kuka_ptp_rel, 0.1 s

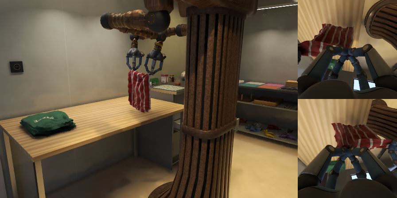R joints 37 94 -98 96 107 -78 -80, 667 -100 1169, -18 19 -97, -69 67 26, 4, tips 0 -10 176, 5 2 172, 0 13 176, -9 -1 174. L joints 4 96 -101 117 85 -92 159, 468 -104 1153, 17 19 -97, -68 -69 -26, 5, tips 0 13 173, 9 3 171, 0 -12 173, -15 0 174. Torso joints 499. Base. Camera -684 1085 1319, 69 -69 -22, -71 -70 0

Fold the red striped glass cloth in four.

R: PTP_REL {A1 -0.33, A2 0.29, A3 -0.50, A4 -0.08, A5 -0.52, A6 -0.64, A7 0.47}
R: GRIP(0.0)
L: PTP_REL {A1 0.30, A2 -0.64, A3 0.00, A4 0.33, A5 -1.34, A6 0.97, A7 0.45}
L: GRIP(0.0)
